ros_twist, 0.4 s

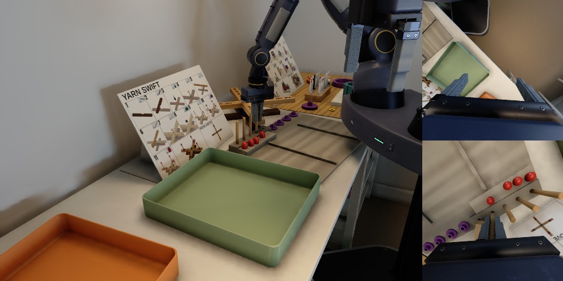R 417 -301 90, 0 1 -100, 97 25 0, 9. L 419 325 404, 0 0 -100, 0 100 0, 110. Base. Camera 749 803 540, -13 -90 -42, -99 16 -3

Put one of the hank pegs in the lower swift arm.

right_twist: {linear: {x: -0.006, y: -0.142, z: 0.148}, angular: {x: 0.00, y: -0.01, z: 0.06}}
right_gripper: {position: 0.000}
left_twist: {linear: {x: 0.000, y: 0.001, z: 0.000}, angular: {x: 0.00, y: 0.00, z: 0.00}}
left_gripper: {position: 0.110}
cmd_vel: {linear: {x: 0.000, y: 0.000}, angular: {z: 0.000}}
